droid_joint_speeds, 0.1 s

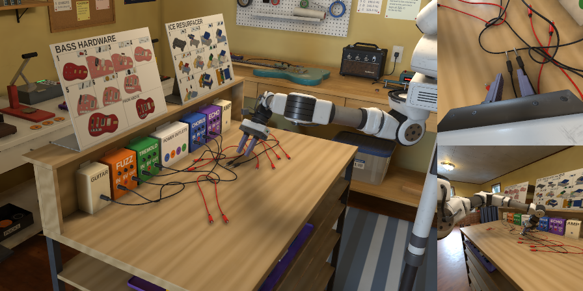R joints -41 102 103 102 108 101 -133, 780 63 903, 17 59 -79, 96 -27 0, 30. Torso joints 621. Base. Camera 113 1501 1600, 44 -81 -39, -87 -49 3

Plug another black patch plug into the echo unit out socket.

[-0.04, 0.00, 0.01, 0.00, 0.02, -0.02, 0.02, 0.72, 0.000, 0.000, 0.000, 0.00]
